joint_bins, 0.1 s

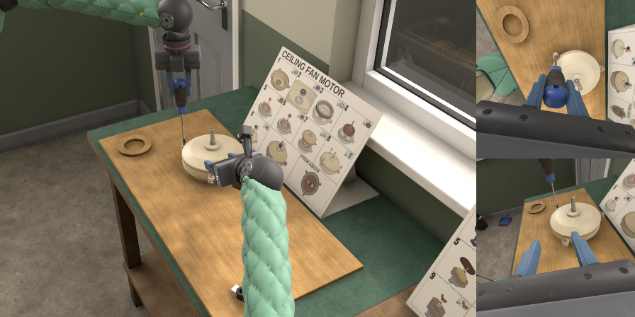R joints 78 48 -69 111 -58 46 -39, 736 -25 163, 2 91 -41, 100 -3 0, 52. L joints 128 44 -115 102 -64 87 114, 751 220 229, 0 0 -100, 89 -46 0, 32. Torso joints 457. Base. Camera 259 -941 936, 40 70 -60, 87 -50 0

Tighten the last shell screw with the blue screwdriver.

128 128 128 128 128 128 128 120 127 128 129 128 127 128 123 53 128 128 128 128
